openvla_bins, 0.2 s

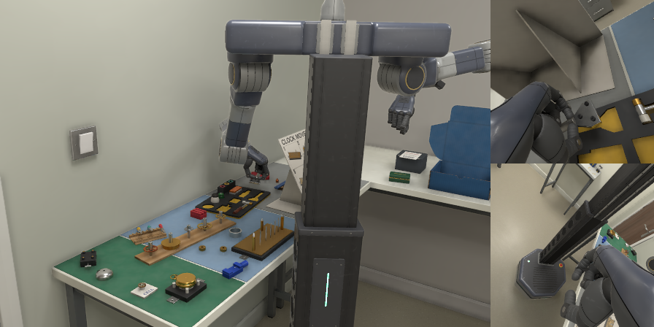R 549 -101 1579, -1 95 30, -48 26 -84, 8, tips 17 31 107, 18 63 108, 6 43 74, -10 41 66, -22 39 60. L 46 67 1788, -1 95 30, -98 -8 20, 0, tips 17 -35 105, 18 -57 108, 6 -45 62, -10 -43 56, -22 -42 51. Base. Camera 666, 2 -95 -30

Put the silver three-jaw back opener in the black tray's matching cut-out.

128 128 128 128 128 128 20 128 128 128 128 128 128 128 128 128 128 128 128 128 128 128 128 139 124 128 154 136 0 128 128 128 128 128 128 128 128 128 128 128 128 128 128 128 128 128 128
